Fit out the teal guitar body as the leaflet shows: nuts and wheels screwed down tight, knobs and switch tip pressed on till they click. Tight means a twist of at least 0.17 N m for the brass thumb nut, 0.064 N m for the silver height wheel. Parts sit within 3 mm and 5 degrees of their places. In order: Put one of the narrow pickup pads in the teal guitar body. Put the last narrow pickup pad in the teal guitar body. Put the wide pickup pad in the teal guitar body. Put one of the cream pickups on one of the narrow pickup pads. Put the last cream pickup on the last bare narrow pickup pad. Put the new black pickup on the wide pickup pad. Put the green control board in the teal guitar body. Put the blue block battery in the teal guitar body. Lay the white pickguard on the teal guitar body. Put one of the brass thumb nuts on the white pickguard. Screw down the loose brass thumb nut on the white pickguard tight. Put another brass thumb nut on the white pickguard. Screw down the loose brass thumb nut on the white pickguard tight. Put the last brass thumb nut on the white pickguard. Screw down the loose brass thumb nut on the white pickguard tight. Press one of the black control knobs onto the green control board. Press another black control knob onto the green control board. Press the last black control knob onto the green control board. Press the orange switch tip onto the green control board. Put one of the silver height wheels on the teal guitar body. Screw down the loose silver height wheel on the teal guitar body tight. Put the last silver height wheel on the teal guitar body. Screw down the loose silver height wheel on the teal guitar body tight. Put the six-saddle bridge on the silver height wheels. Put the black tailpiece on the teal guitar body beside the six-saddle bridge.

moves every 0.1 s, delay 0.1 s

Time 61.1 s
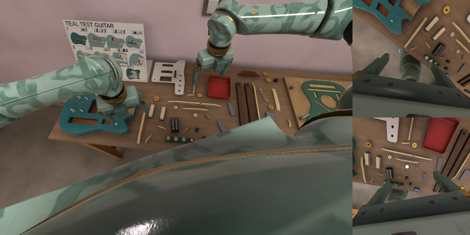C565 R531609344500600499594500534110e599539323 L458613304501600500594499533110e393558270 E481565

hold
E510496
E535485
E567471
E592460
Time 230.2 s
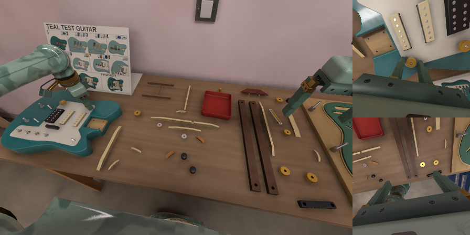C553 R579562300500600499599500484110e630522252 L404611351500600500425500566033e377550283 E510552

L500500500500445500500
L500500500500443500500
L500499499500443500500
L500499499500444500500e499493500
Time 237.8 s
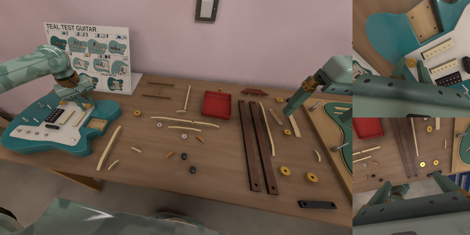C553 R579562300500600499599500484110e631522252 L404611351500600500428500430033e377547284 E510552

L500500500500444500500
L500499499500443500500e500494501
L500499499500443500500
L500499500500443500500
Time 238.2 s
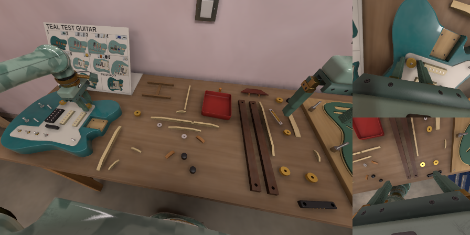C553 R579562300500600499599500484110e631522252 L404611351500600500504500400033e377546284 E510552

L500500500500443500500
L500500500500444500500
L500500499500444500500
L500499499500444500500
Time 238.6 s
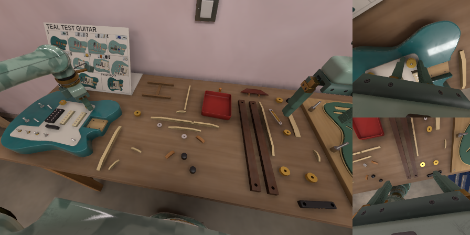C553 R579562300500600499599500484110e630522252 L404612351500600500571500429033e377545284 E510552

L500499499500444500500
L500499500500444500500e500494501
L500500500500443500500
L500499500500443500500
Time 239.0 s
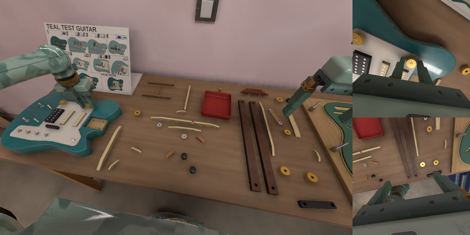C553 R579562300500600499599500484110e631522252 L404611351500600500600500505033e377544284 E510552

L500499499500444500500
L500500499501443500500
L500500499501442500500
L500499500500443499500
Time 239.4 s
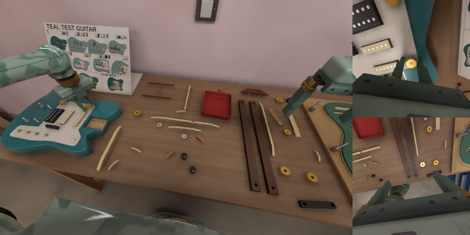C553 R579562300500600499599500484110e631522252 L404611351500600500553500585033e377542285 E510552

L500499500500447499500
L500500499500467500500
L500500499500488500500
hold
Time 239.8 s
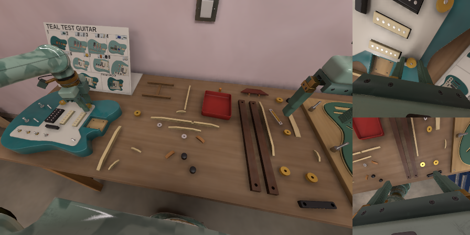C553 R579562300500600499599500484110e631522252 L404611351500600500496500600033e377542285 E510552

hold
L500499500500501500468
hold
hold
